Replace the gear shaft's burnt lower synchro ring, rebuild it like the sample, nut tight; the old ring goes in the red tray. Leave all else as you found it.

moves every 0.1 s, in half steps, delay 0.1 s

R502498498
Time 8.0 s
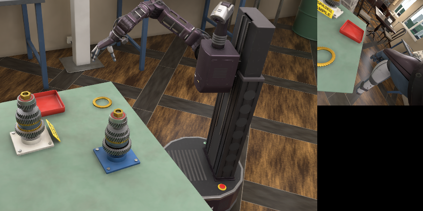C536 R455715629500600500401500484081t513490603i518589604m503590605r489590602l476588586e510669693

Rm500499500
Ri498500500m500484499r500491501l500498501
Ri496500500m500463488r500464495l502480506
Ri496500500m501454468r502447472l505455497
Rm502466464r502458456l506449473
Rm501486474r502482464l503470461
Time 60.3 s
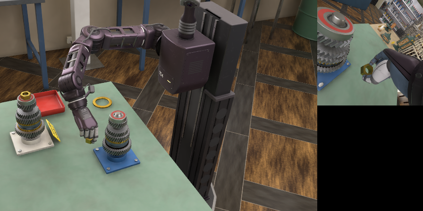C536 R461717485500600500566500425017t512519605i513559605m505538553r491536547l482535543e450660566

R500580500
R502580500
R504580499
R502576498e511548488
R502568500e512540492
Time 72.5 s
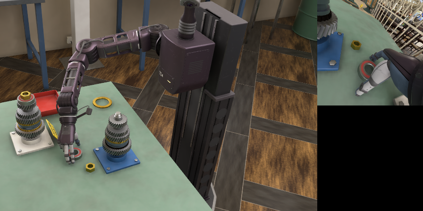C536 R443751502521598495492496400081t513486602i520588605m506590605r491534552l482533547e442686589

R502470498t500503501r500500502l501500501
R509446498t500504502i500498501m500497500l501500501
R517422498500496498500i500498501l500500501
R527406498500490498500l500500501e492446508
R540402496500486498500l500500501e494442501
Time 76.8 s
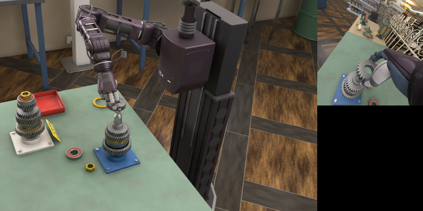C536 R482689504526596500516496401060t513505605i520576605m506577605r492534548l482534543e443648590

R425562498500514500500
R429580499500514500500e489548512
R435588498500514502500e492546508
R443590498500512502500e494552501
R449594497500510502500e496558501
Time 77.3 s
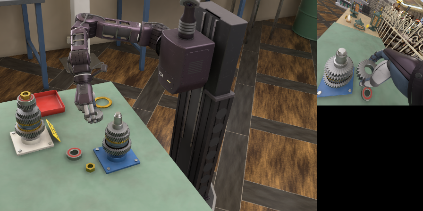C536 R460705503527596497503496400059t513505605i520576605m506577605r492535547l482535542e440660594

R451596498500510500500e499556496
R453598498500510500500
R460592497500508502500
R464590498500508502500
R478572499
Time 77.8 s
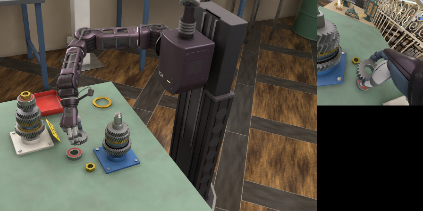C536 R447732502526596495494496400059t513505605i520576605m506577605r492535547l482535542e440676592

R494554501
R502534498
R502520498e503506495
R502506498
R502500500
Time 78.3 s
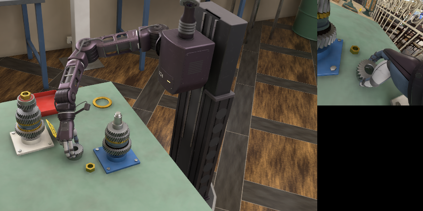C536 R443746502526596494492496400059t513505605i520576605m506577605r492535547l482535542e442685590

hold
hold
R502502500t501522498i500488500m499488499
Rt499500500i500499500m500499500
Rt500498500i500502500m500502500
Rt500496499i500503500m500504500
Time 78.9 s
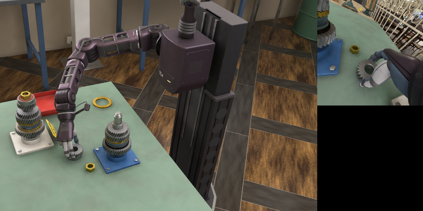C536 R443746502526596494492496400061t513503605i520577605m505578605r492535547l482535542e442685590

Rt500488498i500508500m500509500r500500501l500500501
Rt500483497i500511499m500511500r500499505l501497503
Rt500489499i500508499m500507500r500499504l500499503
Rt500497500l500499505
Rr500500502
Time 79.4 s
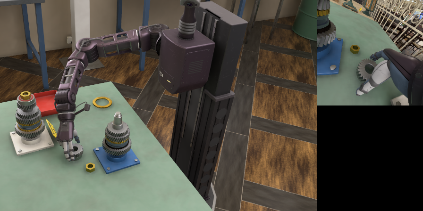C536 R443747502526596494492496400081t513487602i520590604m505590605r492534551l482534545e442685590

R502492498t500502501l501499503
R502474498r500500502l501500502
R506450499t500509502i500492501m500492500r500500503
R519426498502494500500t500512501i500488501m500488500l500500501
R531410497502488502500t500513501i500488501m500489500
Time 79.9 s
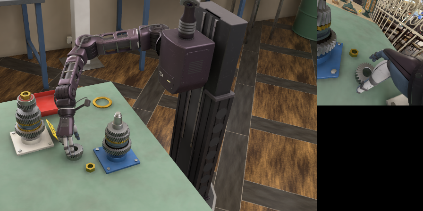C536 R444739502526596494492496400078t513494604i520584605m505585606r492534554l482533550e441682591

R544402493500484502500t500504500i500495500m500496500e494442499
R555402493500480500500t500501500i500499500e497442493
R559402492500478500500t500506500i500497500m500497500l500500499
R561406493500480502500t500501500i499500500m500499500l501500500
R564422496500482502500t500510500i500495500m500495499r500500499l500500499
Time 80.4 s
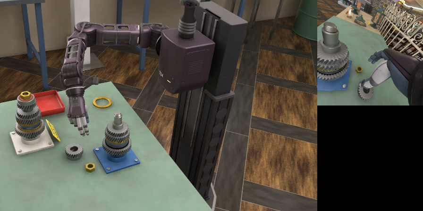C536 R457713501525597498509496401059t513504605i520575606m505576605r492534555l482533550e440667591

R570442499500486500500t500501500i500499500m500499500r500499500l500500501
R575482504500492498500t500498500m500499500e504476493
R576512508500496500500i500502500r500500501e504482493
R575526512e504486491
R565528510
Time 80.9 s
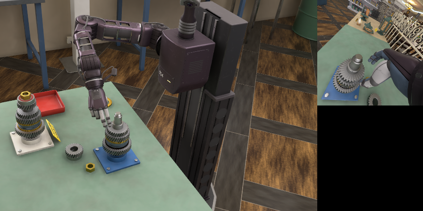C536 R475706502524597500518496402058t513504605i520574606m505575605r492534556l482533551e441659589

R544526505
R522520503
R508512502l500500499
hold
hold
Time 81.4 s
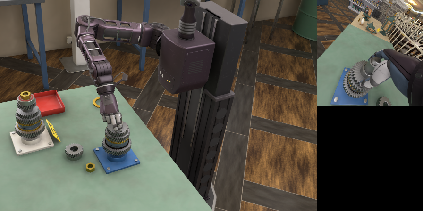C536 R483711504524597500518496402058t513504605i520575606m505575605r492534556l482533550e442659587

Rt500507500i500493500m500492500
Rt500510500i500489500m500488500
Rt500510500i500489500m500488500
Rt500509500i500488500m500488500
Rt500510500i500490500m500501500
Ri500501499m500502499
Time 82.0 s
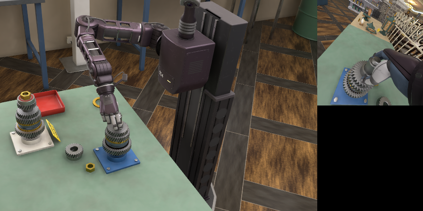C536 R483711504524597500518496402036t513515605i520563606m505563606r492534556l482533550e442659587

Rt501506498i499495498m500494498r500500499
Rt502512497i499490498m500489498r500500497l500500498
Rt502513497i499487498m500489498l501500498
Rt502516496m499490497r500500497l501500498
Rt502519495i498488497m499490497l501501498
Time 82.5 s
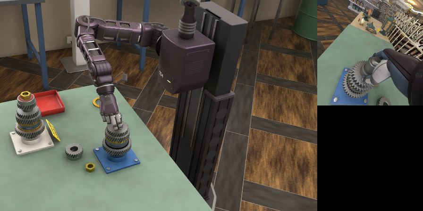C536 R483711503524597500518496402033t513516605i521562606m506562605r492534553l482533548e442659587

Rt502521494i498487497m500489496r500500498l500500498
Ri498486497r500500498l500500498
R502496500r500500498l500500498
R502484498r499500498
R504468499
R504448499m499489497r500501498l500501499
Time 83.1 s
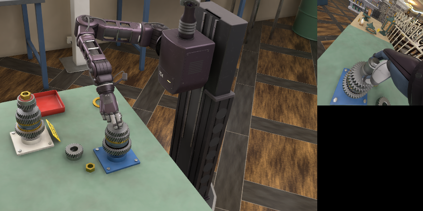C536 R483709503524597500518496402033t513516604i520561606m506561605r492534549l482533545e442658587

R502436498
R502428500e507460506
R506426501
R516432499i499488497m500490497r499501499l500501499
R531452499
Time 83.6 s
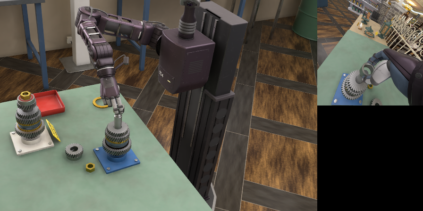C536 R484692504524597500518496402033t512516604i520561606m505560605r492535548l482534544e443649588

R553492499
R569534501
R576562500e515494460
R576578500
R569588503
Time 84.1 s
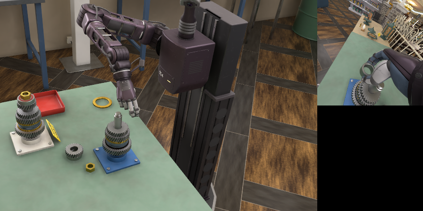C536 R499697504524597501518496402033t512516604i521561606m505560605r491535547l482535543e446645582

R563594503
R557596502
R551596499
R551600499
R547598500
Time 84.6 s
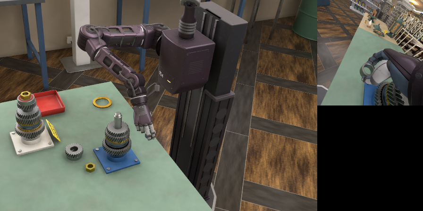C536 R514721505525597501518496402033t512516604i521561606m505560605r491535547l482535543e448661569

R543594501500500500500
R534586501e522582482
R522572501t504522495r500501500e518564492
R508554500e510546502
R502534500e505528503
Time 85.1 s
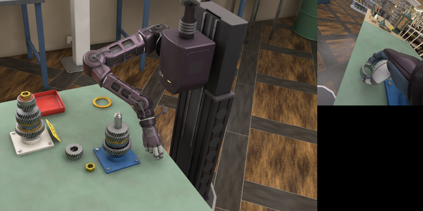C536 R524746505525597501518496402033t513515604i521561606m505560605r491536547l482535543e453685563

R500520500e504514501
hold
Rt501523494
hold
hold
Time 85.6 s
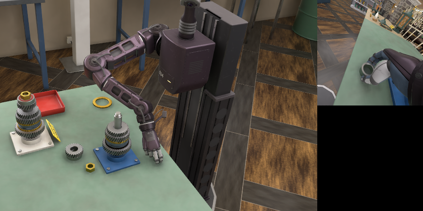C536 R524750505525597501518496402033t514515605i521561606m505560605r491536547l482535543e454689563

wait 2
R500500500
hold
R500500500
R500500500
hold
Rt501520495i498489497m500492497
Rt500509499i499495499m500496499
Rt500499500i500501500m500501500
Rt500497500i500503500m500502500
Rt500496500i500504500m500504500
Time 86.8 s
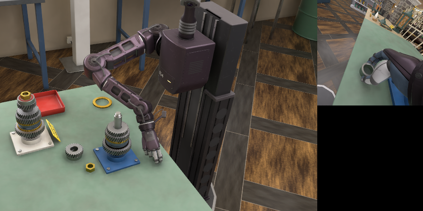C536 R523750505525597501518496402035t513514605i520562605m505561605r491536547l482535543e454689563

Rt500489500i500512500m500510500r500500501l500499501
Rt500479500i500522500m500520501r500500503l501498504
Ri500520499m500523500r500499503l500499503
Rt500489498m500519499r500498506l501498503
Rt499495499i499504499m500511499l501498503
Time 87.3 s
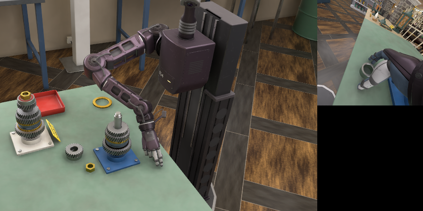C536 R523750505525597501518496402076t513494605i520585606m505581606r491536550l482534546e454689563

R502496500m500503499
R502480500r500500502l500500501
R500456500i500503499m500499500l500501501
R498428500
R496406499
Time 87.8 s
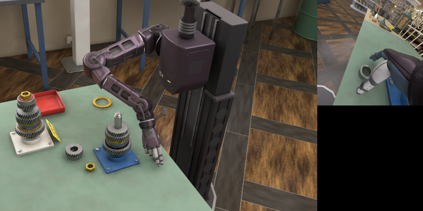C536 R523745505525597501518496402081t513490603i520588605m505590605r492534555l482532549e453686563

R490396500l500500501e487404503
R482394500500500498500
R469394499501500496500
R457398499
R441408499501500496500
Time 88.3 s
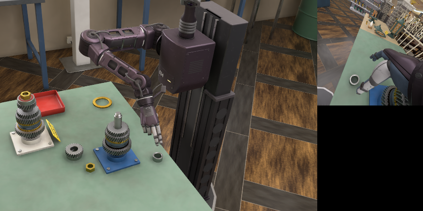C536 R519718505526597501518496402081t512489603i520589604m505590605r492534555l482532550e450661566

R429418499501500494500
R415430498502500492500
R408444498502500492500
R406452498502498492500
R415464498501498494500
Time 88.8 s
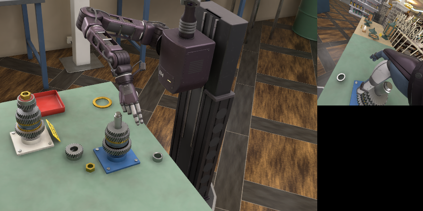C536 R498697504531595501517496402081t512489603i520589604m505590605r492534555l482532550e445648583

R437492499501500496500
R462526498500500498500
R484556499
R496572499e497532497
R502578498
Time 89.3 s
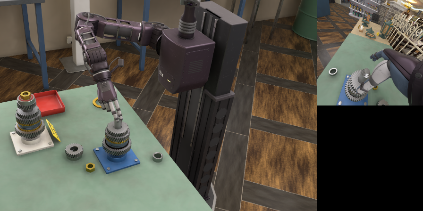C536 R483699504535594502518496402081t512489603i520589604m505590605r492534555l482532550e442657589

R504572499
R504556499
R502538500
R502518500
hold
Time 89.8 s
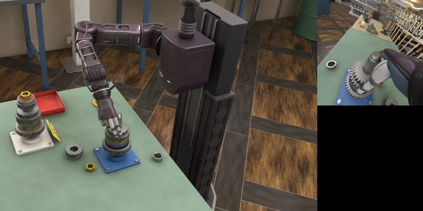C536 R483715504534594502518496402081t512489603i520589604m505590605r492534555l482532550e441665587

hold
Rt500509501i500495501m500494500
Rt500516501i500488501m500488500
Rt500515501i500487501m500488500
Rt500502500i500499500m500499500
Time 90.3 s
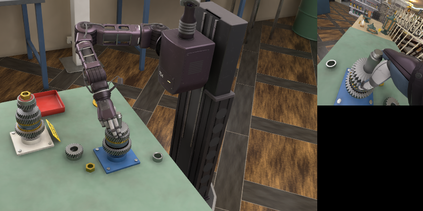C536 R483716504534594502518496402074t513497604i520583605m505584605r492534555l482532550e441666588

Rt501519501i500492502m500491500r500500499l500501499
Rt502537498i499483503m500482500r500500497l501500498
Rt503549492i499475502m499475498l501500498
Rt503548491i499475501l501500498
Rt503549490i498474500m499475497r500500498l501500498
Rm500475497r500500498l500500498
Rr500500498l500500498
R502500498
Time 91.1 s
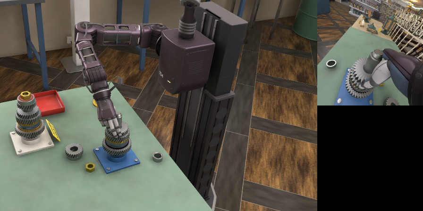C536 R483716504534594502518496402071t512499605i519583605m505583605r492534552l483533546e441666587

Rr500500498l500501498
R504500499
hold
Rr500501498l500501499
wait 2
R502488498
R502472498
R502448498
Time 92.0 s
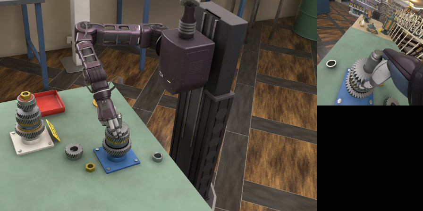C536 R483716504534594502518496402071t512499605i519583605m505583605r492535548l482535543e441665587

R502432498e503460505
R502424498e503460507
R500420498e503464507
R496424499e505464505
R486434499500502500500e505470507
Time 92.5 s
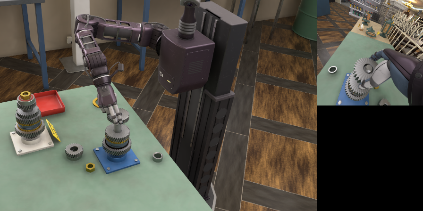C536 R483701504534594502518496402071t512499605i519582605m505583605r492535548l482535543e442657589

R457462499500508500500e499492514
R427492498500514500500e494510519
R412524499500518498500e492526519
R408546498500518500500e492534519
R416564498500516502500e493542513
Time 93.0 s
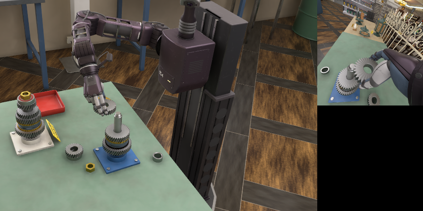C536 R468693503535594499509496400071t512499605i519583605m505583605r492535548l482535543e441656592

R427576498500514502500t505548490r500501499l500501499e494546507
R437582499500514500500e496550499
R443586498500512500500e500550500
R455584498500510502500
R467582499500508502500
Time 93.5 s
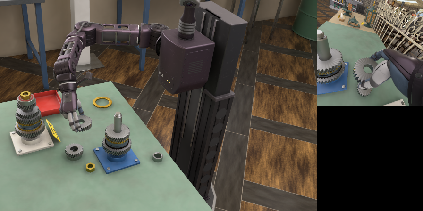C536 R448715502535594495496496400071t512499605i519583605m505583605r492536547l482536542e440669594

R482576498
R492572498
R498566500
R500552500
R504532499
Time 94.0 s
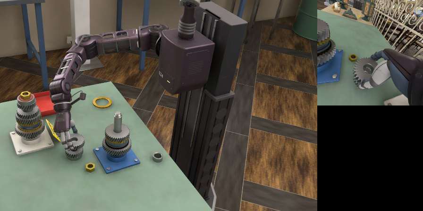C536 R443736502534594493492496400071t512499604i519583605m505583605r492536547l482536542e441683592

R504518499e503504497
hold
hold
hold
R502502500t501523500i500488502m500488500
Rt499500500i500499500m500500501
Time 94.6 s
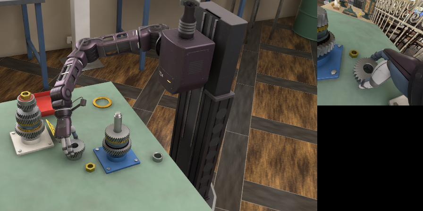C536 R443742502534594493492496400071t513499605i519583605m505583605r492536547l482536542e442685591

Rt500498500i500501500m500502500
Rt500497500i499501501m500504500
R502500500t500493499i500505499m500505500r500500501l500499501
Rm500504500r500499505l500498504
Rr500499504l500499503
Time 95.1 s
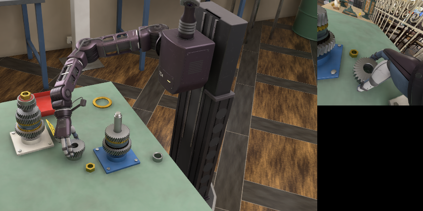C536 R443742502534594493492496400081t513492604i519588605m505589606r492535547l481535543e442686591

Rl501499505
Rr500498503
hold
R502486498r500499502
R502468498r500500501l500500501
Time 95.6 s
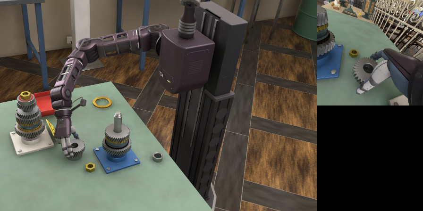C536 R443742502534594493492496400081t513489603i520589604m505590605r492533553l482533549e442686591

R505454507497498503500r500500501
R508448518494492509500
R513456534491484512500r500501501
R516470547486480517500
R519480553483476521500
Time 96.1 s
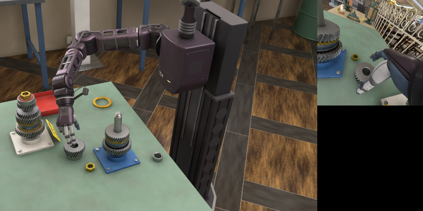C536 R444731507528596491500490401081t513489603i520589604m505590605r492533555l482533549e440680597

R521484556485474521500r500500501
R519486555486476519500e504496566
R519486555485476521500
R519486553485474521500
R521486552483474521500
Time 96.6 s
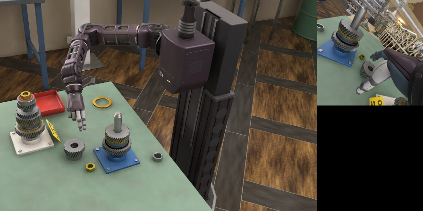C536 R448727522511597480526478406081t513489603i520589604m505590605r492533556l482533550e440679615

R523484546483474521500
R524486538485474521500
R526486530485476521500
R528486522485476521500
R529486517485474521500
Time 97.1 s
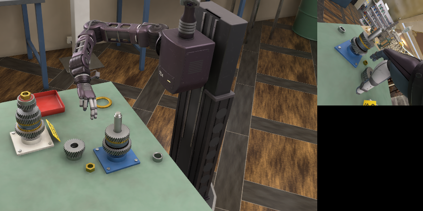C536 R453723532499595467549472418081t513489603i520589604m505590605r492533556l482533550e444680629

R532486511483474521500
R534488503484476519500
R535486497485476521500
R539488490485474521500
R541488482483474521500e495500487
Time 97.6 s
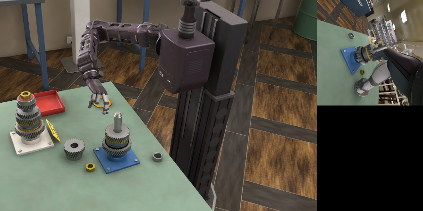C536 R461719534490586451574474438081t513489603i520589604m505590605r492533556l482533550e446682634

R542486476483476521500
R543486471485476521500
R544486467485476521500
R545486465483476521500
R545486465483476521500
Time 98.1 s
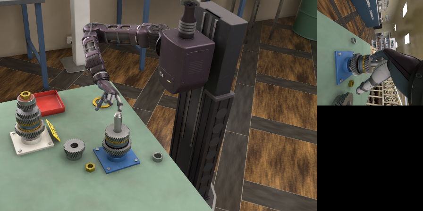C536 R473715526487575435591483461081t513489603i520589604m505590605r492533556l482533550e443682627

R546488465483474521500
R544490467486476519500
R539496470486480517500
R527508477489486514500
R517524487494490509500e499510484
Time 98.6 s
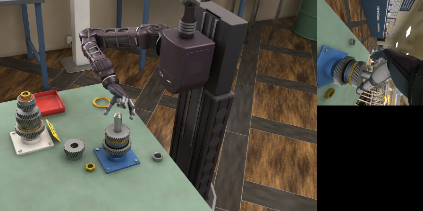C536 R484713518490563423598495483081t513489603i520589604m505590605r492533556l482533550e441684616

R508524493
hold
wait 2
Rt500499500i500501500
Rt500494498i500507497m500504498r499500505l500499502
Rt498489494i499513492m499510494r498507524l501498513
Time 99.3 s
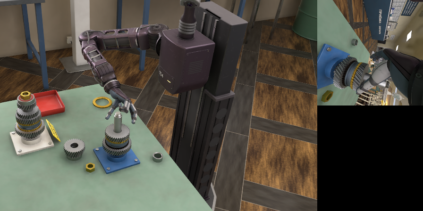C536 R485716516490561422599498486081t513489603i520590604m505590605r492533556l482533550e441686613

Rt499484489i498516488m498517489r495538540l497517534
Rt501485488i498514489m498516488r496569528l493553532
Rt501491492r498562509l491571505
Rt499496496i500504496m500505496r501537493l494553485
Rt500499498i500502498r503512494l500520487
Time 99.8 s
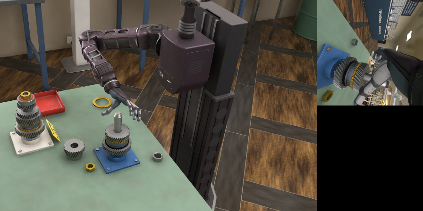C536 R485716516490561422599498486081t513470590i517608591m503609592r487599594l474593582e441686613

Rr502509495l501505495
R500504490t500504504i500495504m500495504r502500501l501500500
R498512473
R495520458t500504504m500495503
R493524445t500506504i500497502r500499501
